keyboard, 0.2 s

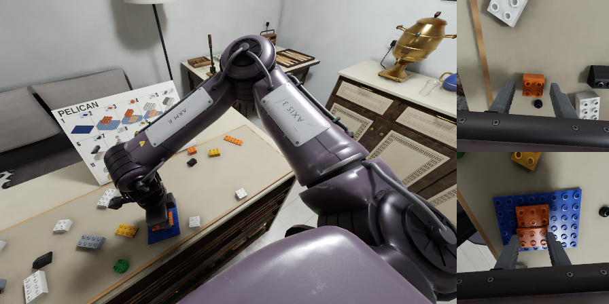R -195 537 212, 0 100 0, -32 0 95, 41. L -604 540 29, 0 100 0, 87 0 49, 53. Base. Camera 580, 0 73 68, 100 0 0

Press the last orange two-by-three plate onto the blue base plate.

R> a2 f2 w2 x40 L> f6 x3
